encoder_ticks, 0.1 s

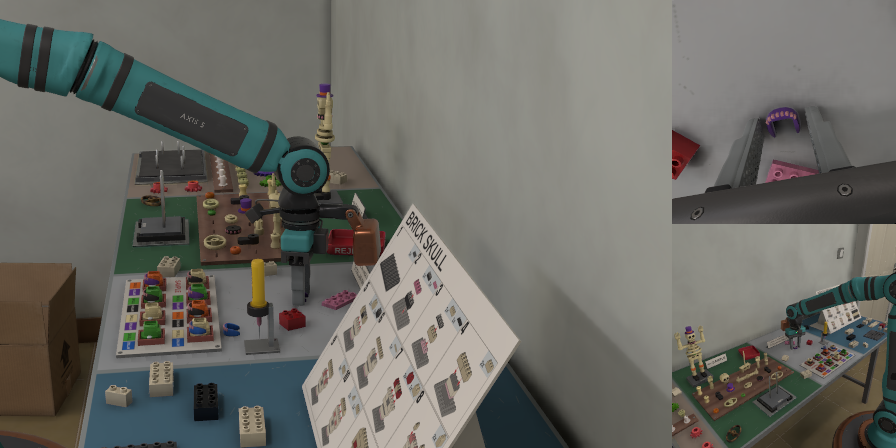R joints -9 3 114 0 63 21, 643 86 13, 0 -1 -100, 21 98 -1, 39. Base. Camera 591 -1406 641, 7 94 -32, 100 -7 0
1951,2085,3347,2043,2761,2288,39,0,0,2048

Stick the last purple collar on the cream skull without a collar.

1951,2085,3347,2043,2761,2288,36,0,0,2048
